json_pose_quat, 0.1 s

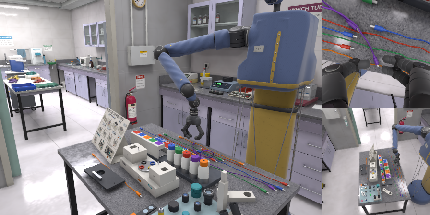R 445 -344 55, 0 0 -100, 8 -100 0, 28, tips 0 -26 159, 15 24 160, -15 24 160. Base. Camera 1671 472 690, -71 -65 -27, -67 74 -1
{"arm": {"position": [0.445, -0.344, 0.055], "rotation": [0.001, 0.999, 0.039, 0.001], "gripper": 0.028, "thumb": [0.000, -0.026, 0.159], "index": [0.015, 0.024, 0.160], "middle": [-0.015, 0.024, 0.160]}, "base": [0.000, 0.000, 0.000]}

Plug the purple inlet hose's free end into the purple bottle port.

{"arm": {"position": [0.446, -0.345, 0.049], "rotation": [0.000, 0.993, 0.118, 0.001], "index": [0.015, 0.025, 0.160], "middle": [-0.015, 0.025, 0.160]}}
